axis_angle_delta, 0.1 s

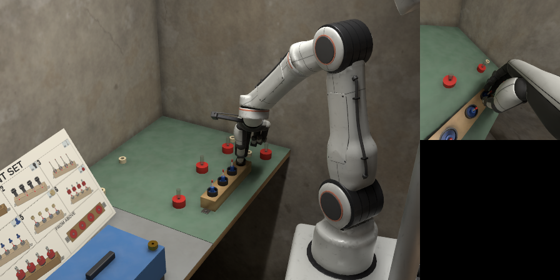R 408 -410 78, 10 -2 -100, 13 -99 4, 18, tips 22 47 177, 34 87 178, 9 87 178, -14 58 91, -30 55 84. Base. Camera 115 1012 959, 24 -84 -49, -96 -27 -1

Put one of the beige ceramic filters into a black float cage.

gripper: 1.8; thumb: 0.0 0.0 0.0; index: 0.0 -0.1 0.0; middle: 0.0 0.0 0.0; ring: 0.0 -0.1 0.2; little: 0.0 0.0 0.1
base: 0.0 0.0 0.0
